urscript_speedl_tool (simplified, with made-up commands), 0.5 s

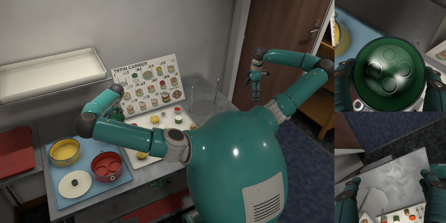R 465 864 1187, -1 100 -1, 9 -1 -100, 126, tips 0 -75 146, 12 74 147, -12 74 147. L -312 922 1017, -29 94 18, 59 3 80, 126, tips 0 81 142, 12 -80 143, -12 -82 141. Base. Camera 1844, -1 65 76, 100 1 0

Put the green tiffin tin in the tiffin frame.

right: speedl(in_tool([0.000, 0.000, 0.000, 0.00, 0.00, 0.00]), a=5)
right: rq_move(0)
right: set_thumb([0.000, 0.000, 0.000])
right: set_index([0.000, 0.000, 0.000])
right: set_middle([0.000, 0.000, 0.000])
left: speedl(in_tool([-0.037, 0.226, -0.131, -0.20, -0.11, 0.62]), a=5)
left: rq_move(0)
left: set_thumb([0.000, 0.000, 0.000])
left: set_index([0.000, 0.000, 0.000])
left: set_middle([0.000, 0.000, 0.000])
set_base([0.000, 0.000, 0.000])
